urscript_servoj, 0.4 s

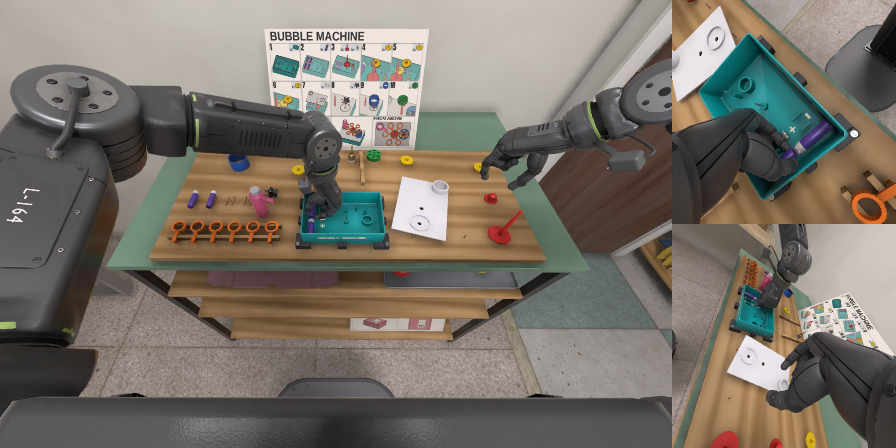R joints 126 77 -122 110 117 -58 -34, 461 -291 188, 0 0 -100, 51 86 0, 20, tips 12 17 104, 12 62 105, 6 37 62, -8 34 56, -18 33 50. L joints 98 15 -117 85 102 -65 -25, 498 52 39, 0 57 -82, 1 82 57, 5, tips 13 -27 104, 14 -51 105, 6 -38 52, -8 -35 47, -18 -35 43. Torso joints 682. Base. Head 0 54. Camera 126 -2 522, 58 0 -82, 0 -100 0
servoj([2.1931, 1.3487, -2.1378, 1.9265, 2.0483, -1.0043, -0.5952]) # right
rq_move(191) # right
set_thumb([0.012, 0.017, 0.104]) # right
set_index([0.012, 0.062, 0.105]) # right
set_middle([0.006, 0.037, 0.062]) # right
set_ring([-0.008, 0.034, 0.056]) # right
set_little([-0.018, 0.033, 0.050]) # right
servoj([1.7134, 0.2645, -2.0390, 1.4825, 1.7795, -1.1269, -0.4436]) # left
rq_move(240) # left
set_thumb([0.013, -0.027, 0.104]) # left
set_index([0.014, -0.051, 0.105]) # left
set_middle([0.006, -0.038, 0.052]) # left
set_ring([-0.008, -0.035, 0.047]) # left
set_little([-0.018, -0.035, 0.043]) # left
set_torso([0.682])
set_base([0.000, 0.000, 0.0000])
set_head([0.0016, 0.9506])

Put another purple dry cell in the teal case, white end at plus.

servoj([2.1927, 1.3497, -2.1381, 1.9270, 2.0480, -1.0040, -0.5959]) # right
rq_move(192) # right
set_thumb([0.012, 0.016, 0.104]) # right
set_middle([0.006, 0.037, 0.063]) # right
set_ring([-0.009, 0.034, 0.056]) # right
servoj([1.7353, 0.2484, -2.0237, 1.4782, 1.8009, -1.1492, -0.4375]) # left
rq_move(236) # left
set_thumb([0.013, -0.026, 0.104]) # left
set_index([0.013, -0.053, 0.105]) # left
set_middle([0.006, -0.037, 0.053]) # left
set_ring([-0.009, -0.035, 0.047]) # left
set_base([0.000, 0.000, 0.0006])
